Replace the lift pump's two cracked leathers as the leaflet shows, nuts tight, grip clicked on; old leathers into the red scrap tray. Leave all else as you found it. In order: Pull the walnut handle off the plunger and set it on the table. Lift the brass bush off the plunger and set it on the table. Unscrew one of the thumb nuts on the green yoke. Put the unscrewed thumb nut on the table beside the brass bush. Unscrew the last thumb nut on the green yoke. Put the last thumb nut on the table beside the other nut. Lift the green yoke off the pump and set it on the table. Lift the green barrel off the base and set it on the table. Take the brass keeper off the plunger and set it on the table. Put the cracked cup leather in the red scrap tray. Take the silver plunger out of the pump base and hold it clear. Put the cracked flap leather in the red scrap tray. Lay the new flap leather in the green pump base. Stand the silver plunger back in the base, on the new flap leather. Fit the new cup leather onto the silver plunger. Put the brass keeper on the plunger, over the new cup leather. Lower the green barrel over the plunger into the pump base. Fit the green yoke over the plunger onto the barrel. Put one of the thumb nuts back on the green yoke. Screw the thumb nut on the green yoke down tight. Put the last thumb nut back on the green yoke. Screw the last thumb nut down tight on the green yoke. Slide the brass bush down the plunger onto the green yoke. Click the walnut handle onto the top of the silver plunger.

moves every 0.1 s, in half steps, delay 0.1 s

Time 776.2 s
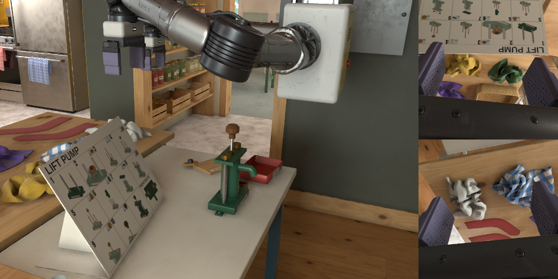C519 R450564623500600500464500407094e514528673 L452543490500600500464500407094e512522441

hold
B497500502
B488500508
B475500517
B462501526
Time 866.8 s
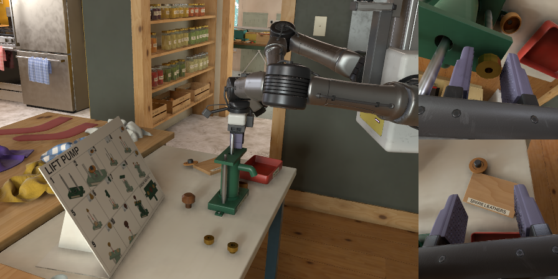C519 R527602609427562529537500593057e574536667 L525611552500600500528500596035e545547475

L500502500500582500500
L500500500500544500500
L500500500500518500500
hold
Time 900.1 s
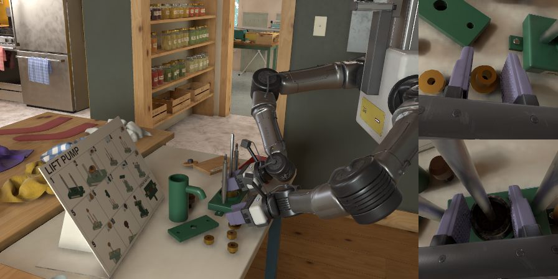C519 R518639541417545533537500593046e551572593 L520648505417545533537500593035e577584422

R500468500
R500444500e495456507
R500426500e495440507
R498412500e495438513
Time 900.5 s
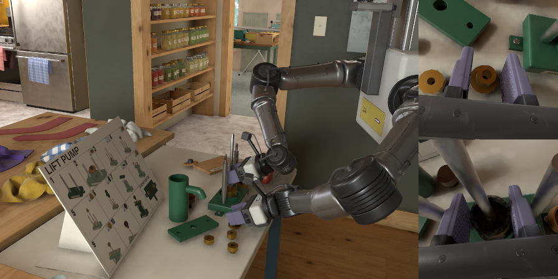C519 R518631541417545533537500593046e550567594 L520648505417545533537500593035e577584422

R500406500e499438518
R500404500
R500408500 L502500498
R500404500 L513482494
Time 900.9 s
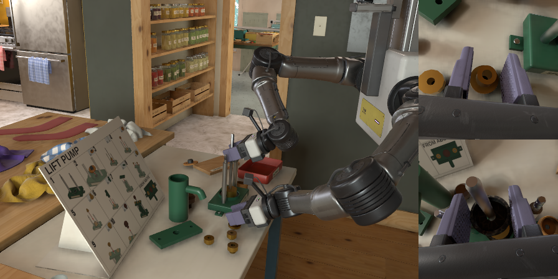C519 R518611541417545533537500593046e550554598 L520648505417545533537500593035e577585422

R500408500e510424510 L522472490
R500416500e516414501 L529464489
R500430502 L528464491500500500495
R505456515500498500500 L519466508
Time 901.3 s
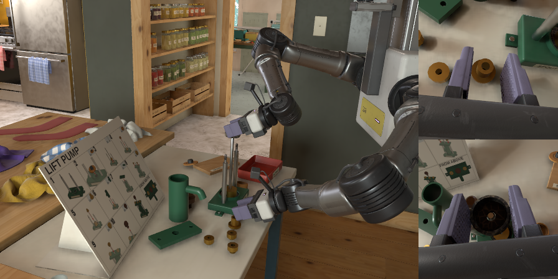C519 R518593541417545533537500593046e552539600 L525642503417545533537500593035e580581419

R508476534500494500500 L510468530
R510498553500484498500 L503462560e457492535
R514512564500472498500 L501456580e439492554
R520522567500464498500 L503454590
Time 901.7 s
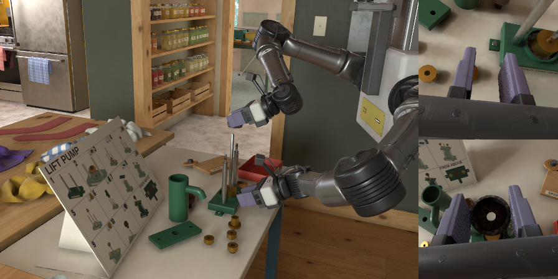C519 R520589549415546526529500596046e553532608 L527634511417545534538500593030e577579421

R523528563500462498500 L507454591
R523534559500460498500 L508456587
R524536557498460498500 L505458580
R524540555498460498500 L500470565
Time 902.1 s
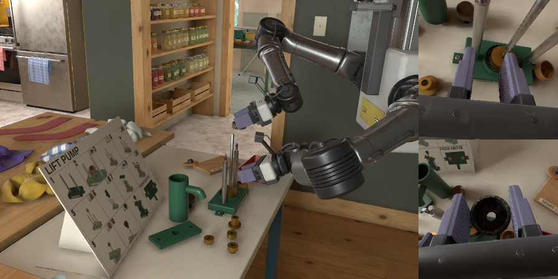C519 R525595562411547501501500600046e556532629 L528625529417546533537500593030e564579434

R524542553501462496500 L493486546
R527546552501460496500e540542609 L479504526
R528548548500460498500e548568621 L466516518
R530550548500460498500e562586624 L458522516
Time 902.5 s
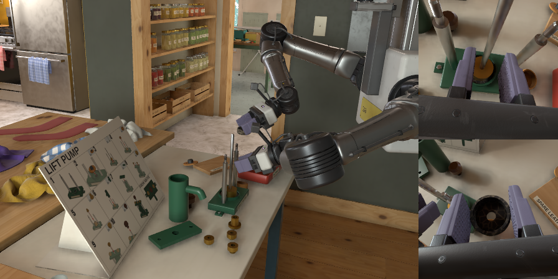C519 R530604573416549476473500596046e563537650 L525623538417546533537500593030e557579444

R530552544500460498500e572582615 L458522516
R529556540500460498500e578580602 L467520514
R529560538500460498500e581576587 L476514510
R528564534500460498500e575564567 Le497500506
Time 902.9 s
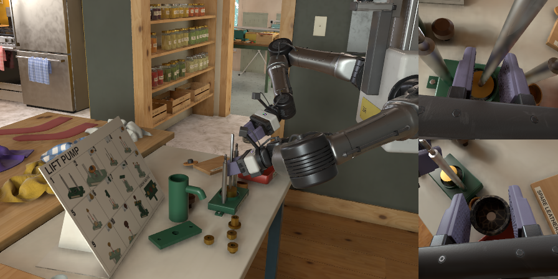C519 R536615582427550454446500584046e577554674 L517627542417546533537500593030e555580448

R529566528500462498500
R526568521502464500500 L500500498
R524570515502466500500
R519564510500476498500
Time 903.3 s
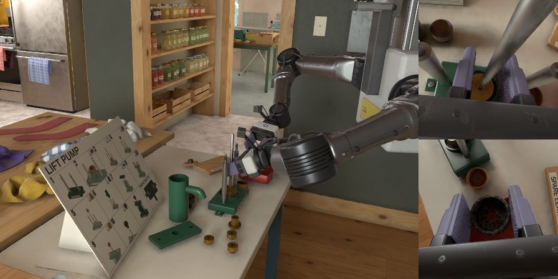C519 R542629588442551436426499567046e589565685 L517628542417545533537500593030e555580449

R511552504500488498500
R504532501
R500512500500498500500
hold
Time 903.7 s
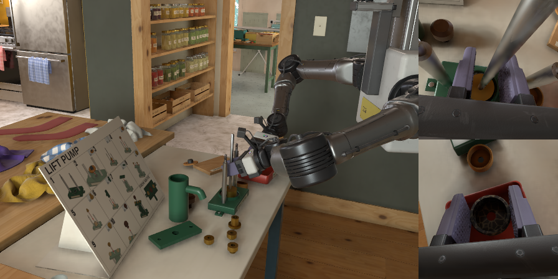C519 R545638588448551431420500560046e592572686 L517628542417546533537500593030e555580449

hold
hold
hold
R500516498 L500500500500500500470
R498534498
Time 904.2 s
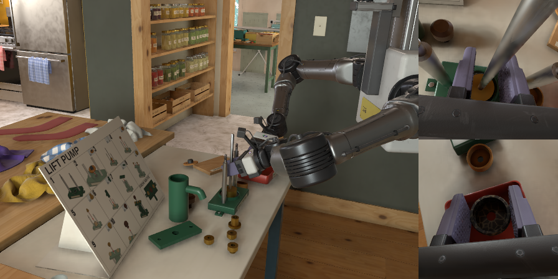C519 R545638588449551431420500560046e592572686 L517628542417546533537500593030e555580449

R498546498
R498546500
R500536500
R502522500
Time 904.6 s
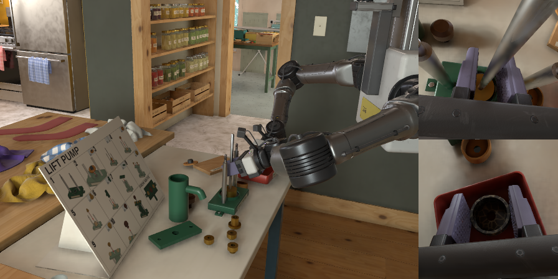C519 R544647588449551431420500560046e592579684 L517628542417546533537500593020e555580449

R500510500 L500500500
hold
hold
hold
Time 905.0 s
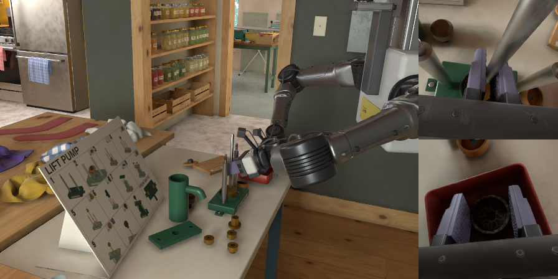C519 R544650588449551431420500560046e593582684 L517628542417546533537500593009e555580449

R502500500500500500511
hold
hold
hold
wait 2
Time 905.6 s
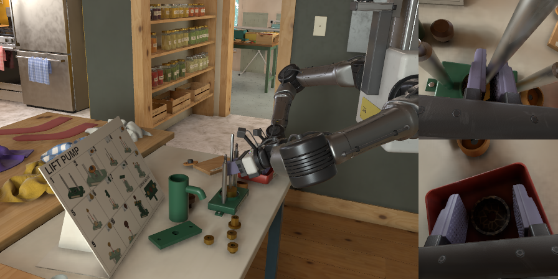C519 R544650588448551431420500560057e593582684 L517628542417546533537500593009e555580449

hold
hold
R500478500 L500484500
R500454500 L502468498
R498442502 L513464494
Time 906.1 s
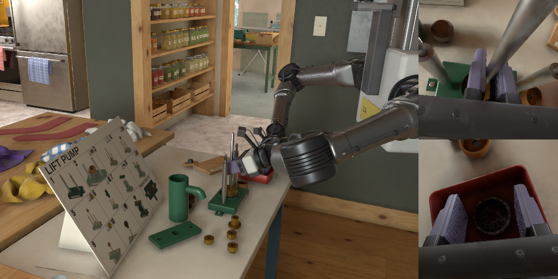C519 R545647588449551431420500560057e593580684 L517626542418546533537500593009e555580449

R496444497500502500477 L529472489
R497458483500504500500 L550484481
R495474464500512498500 L562494473e515502476
R487488439503534496500e436518449 L550498471
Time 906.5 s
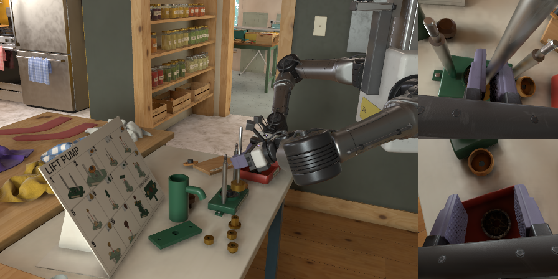C519 R544637586447551433421500562057e591571685 L524621539418546533537500593009e556577445

R481492417505554495500e411544414 L524496470
R479496408505566493500 L493494452
R479494408505572493500 L471492429
R479496406504574491500 L456490410
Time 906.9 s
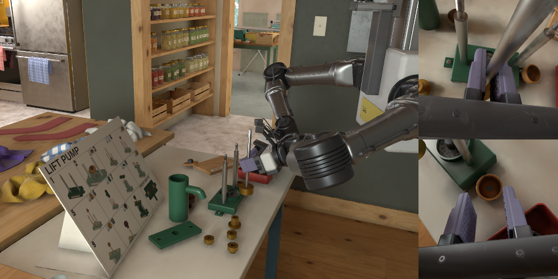C519 R540635570428556459451500587034e574578669 L528620531417546533537500593009e560576439

R479496404504576491500 L448488400
R475496406502576490500e441546316 L442488397
R471496407500576490500e463538322 L443488402
R463498418500570492500 L454490420
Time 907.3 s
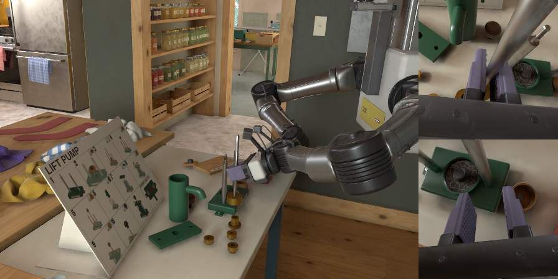C519 R535634551421562501502500600034e558590634 L517618510418546534537500593009e573570422

R460506433499558494500 L468492443
R455518461499536496500 L483496470
R450528486498516498500 L494498491
R449536509
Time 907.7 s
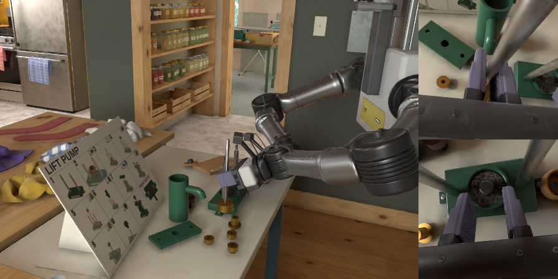C519 R527636539430566528536500593034e556596608 L511617499418546534538500593009e581566415

R454538516
R465532514
R476522508500500500500
R487512506
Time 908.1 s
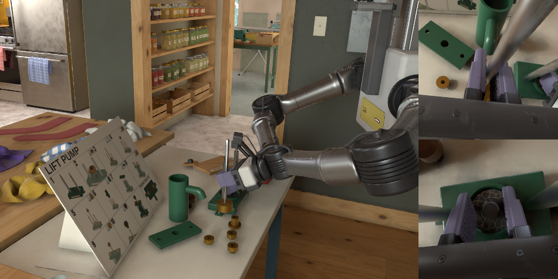C519 R518643541430566528537500593034e557598608 L511617500417546533537500593009e581566415

hold
R498500502
hold
hold
hold
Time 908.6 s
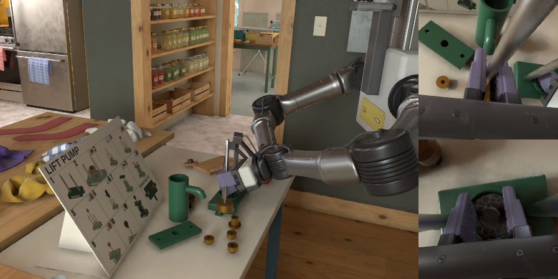C519 R517644542430566528537500593034e557598608 L511617500417546533537500593009e581566415

R500500500500500500466
hold
hold
hold
hold
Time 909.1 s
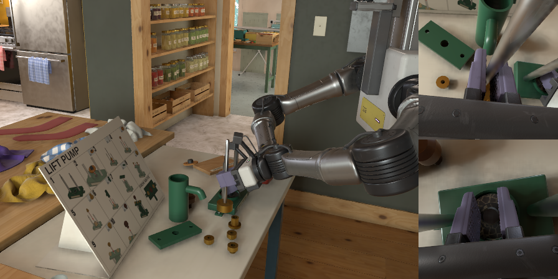C519 R517644542430566528537500593022e557598608 L511617500417546533537500593009e581566415

hold
hold
hold
R500490500
R504480499
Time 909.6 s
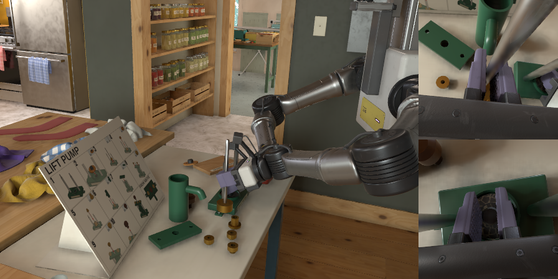C519 R517644542430566528537500593020e557598608 L511617500417545533537500593009e581566415

R513472494
R529472487
R549476479
R564482475
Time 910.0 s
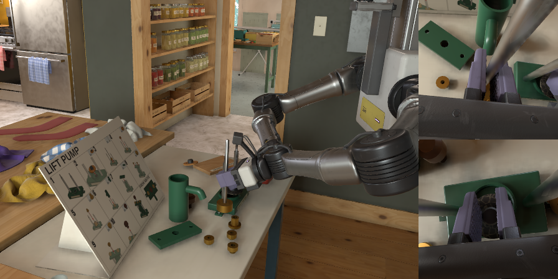C519 R521639540430566528537500593020e556597608 L511617500417545534537500593009e581566415

R559488481
R543492498
R531496532
R526500568
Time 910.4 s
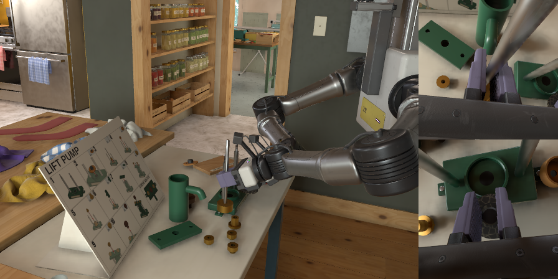C519 R532636538430566528537500593020e557598605 L511617500418546533537500593009e581566415

R523502596
R522502610
R521502614
R523500612
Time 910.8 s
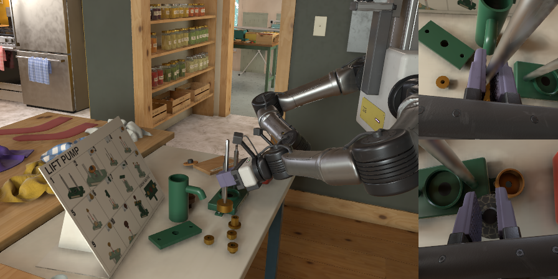C519 R538637558430566528537500593020e558598622 L511617500418545534537500593009e581566415

R525500613
R527498613
R530498612e541472607
R532498610
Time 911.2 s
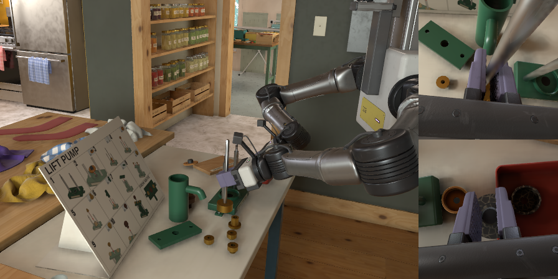C519 R543636581430566528537500593020e565595646 L511617500418546534537500593009e581566415

R535498606
R536500600
R530506577
R521510549
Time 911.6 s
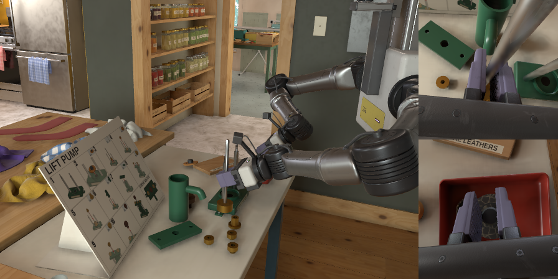C519 R551636603430566528537500593020e577589667 L511617500418546534537500593009e581567415

R510508522
hold
hold
hold
R500518498
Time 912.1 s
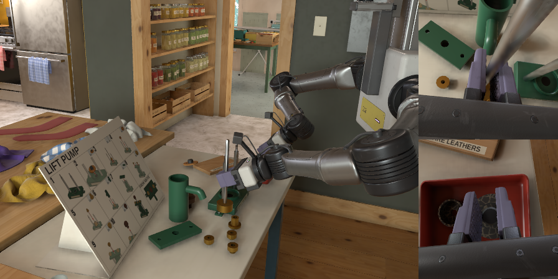C519 R553638607430566528537500593020e582588674 L511617500417545533537500593009e581567415

R503536496
R503546496
R500544498
R500536500
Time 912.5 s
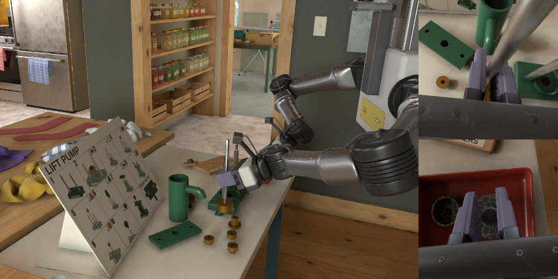C519 R553644607430566528537500593020e583592673 L511617500417546533537500593009e581567415

R500524502
R500510500
hold
hold
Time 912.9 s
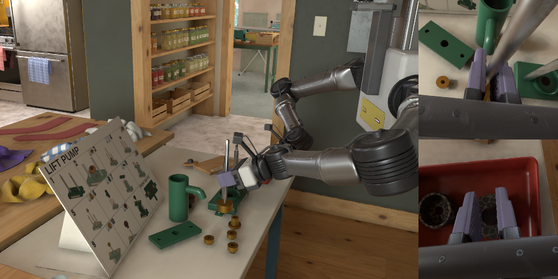C519 R553649607430566528537500593020e583594672 L511617500417546533537500593009e581567415

hold
R498500500500500500514
hold
hold
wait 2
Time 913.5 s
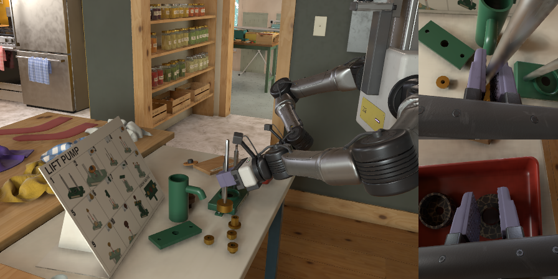C519 R553649607430566528537500593029e583594672 L511617500417546533537500593009e581567415

hold
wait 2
R500478500
R500454500e493474507
R500442500
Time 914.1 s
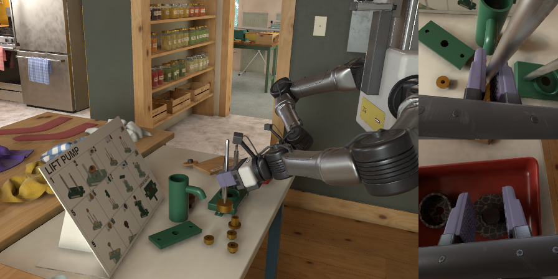C519 R553648607430566528537500593034e583594672 L511617500417546533537500593009e581567415

R498444502
R481460503
R461476503498500500500
R430490505496500497500
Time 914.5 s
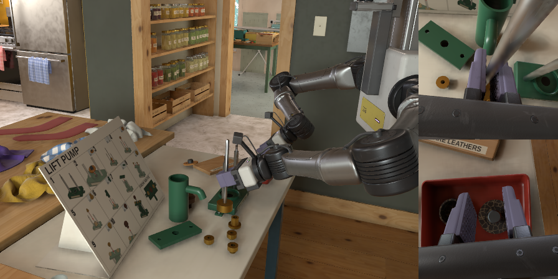C519 R552637607430566528537500593034e582588674 L511617500417546533537500593009e581567415

R406494504493500493500
R393500506492500490500
R391502506490500490500
R389504505489498492500e480476488
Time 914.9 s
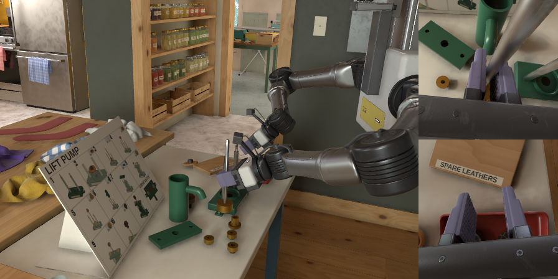C519 R534636608433570526538502593034e580582674 L511617500417545533537500593009e581567415

R389504503489498492500
R389504505490500490500
R389508505490500490500
R393516508489500492500
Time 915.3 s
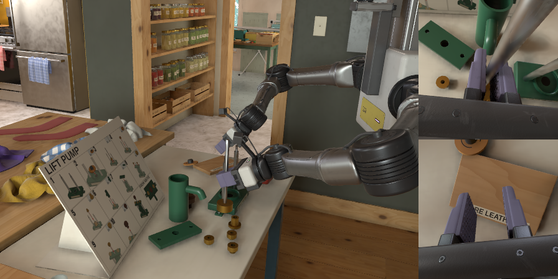C519 R511637610438576520538506592034e575579670 L511617500417545533537500593009e581567415

R400524510491500494500
R424528512494500497500
R451528513
R478520508
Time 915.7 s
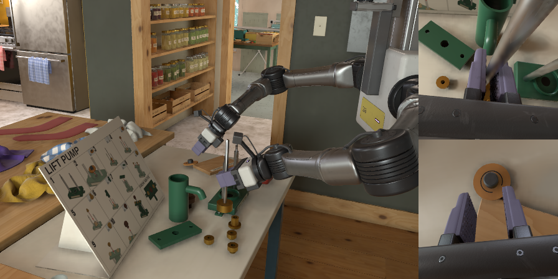C519 R491641612442580516538510592034e570580663 L510617500417545533537500593009e581567415

hold
R500502500
hold
R498502502
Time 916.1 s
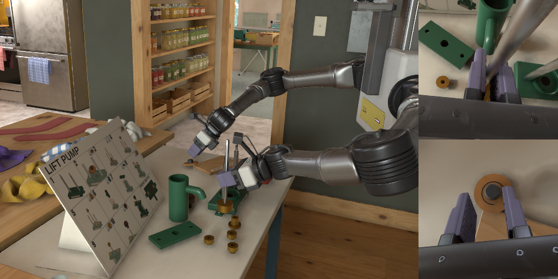C519 R488643613442580515538510592034e569581662 L511617500417546533537500593009e581567415

R489510504
R480520508
R478524510
R478522510
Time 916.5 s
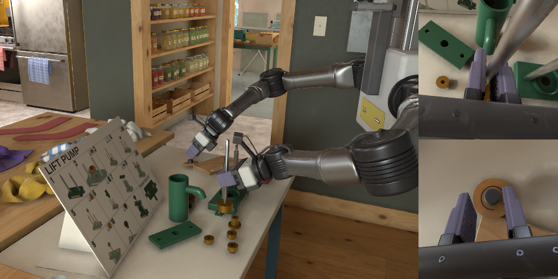C519 R486645614442580515538510592034e568582661 L511617500417546533537500593009e581567415

R482518509
R486514508
R493508505
hold
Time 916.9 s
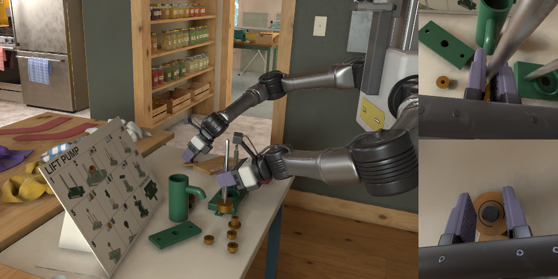C519 R482649616442580515538510592034e568584658 L511617500417546533537500593009e581567415

hold
R500500500500500500466
hold
hold
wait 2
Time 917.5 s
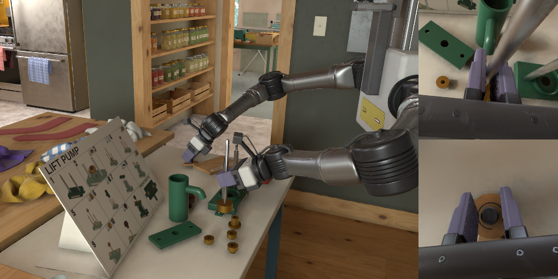C519 R482650616442580515538510592024e568584658 L511617500417546533537500593009e581567415

hold
hold
hold
R503484496
R512468492
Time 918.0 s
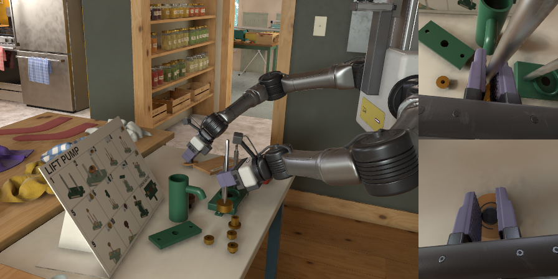C519 R482650616442580515538510592020e568584658 L511617500417546533537500593009e581567415

R537460478502500500500e505476517
R564466463504500503500e510480522
R583472447505500505500
R591478440507500505500
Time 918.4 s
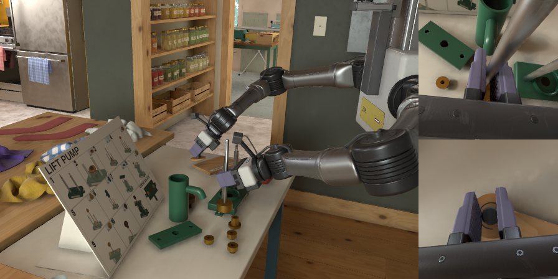C519 R492642610441579517538509592020e569580662 L510617500417545534537500593009e581567415

R590482432507500505500
R587486427507500505500
R584488422507500505500
R581490418507500505500
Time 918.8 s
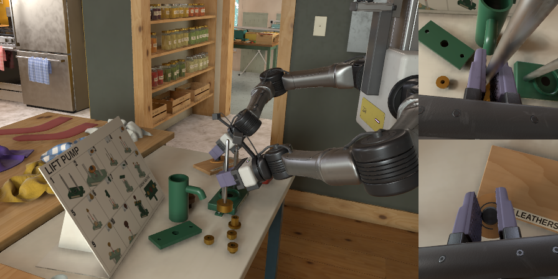C519 R510638596437575521538506592020e569581661 L511617500417545533537500593009e581567415

R576494413507500505500
R570496408507500507500
R563498404507500507500
R558498399507500505500e464522398
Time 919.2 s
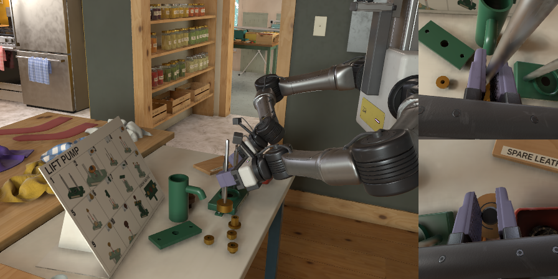C519 R526637578434571524537503593020e563586649 L511617500417546533537500593009e581567415

R546500395507500505500
R535502391507500507500
R521506388505500507500
R509506390503500505500
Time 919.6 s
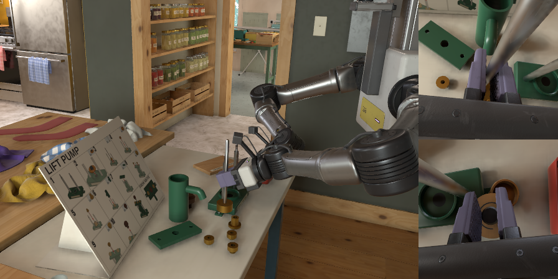C519 R535637556430566527537501593020e556591626 L511617500417546533537500593009e581567415

R490506402
R474506422
R463506460
R454506493
